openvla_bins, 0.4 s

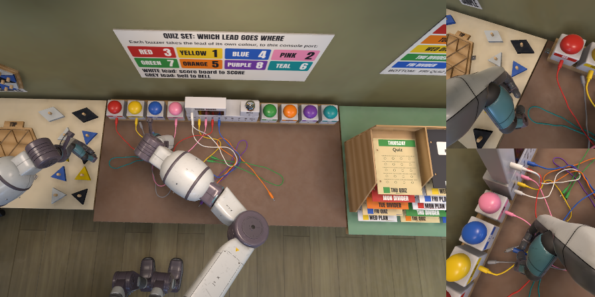R -308 -47 1201, -63 -16 76, 76 9 64, 0, tips 25 42 133, 27 67 136, 9 56 79. L -557 30 1168, 53 37 77, 63 44 -64, 10, tips 24 -36 133, 26 -80 135, 9 -54 93. Base. Camera 1236, 1 -22 -98

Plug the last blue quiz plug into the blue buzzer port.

128 117 148 119 142 137 0 128 128 128 128 128 128 128 128 128 128 128 128 128 128 128 22 128 128 128 128 128 128 128 128 128 128 128 128
